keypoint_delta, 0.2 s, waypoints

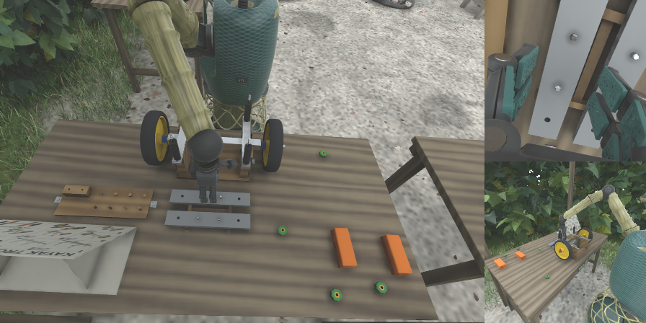R -56 678 358, 1 100 0, -2 0 -100, 64. Base. Camera 768, 6 82 57, 100 -8 0

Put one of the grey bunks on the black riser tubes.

R500507501
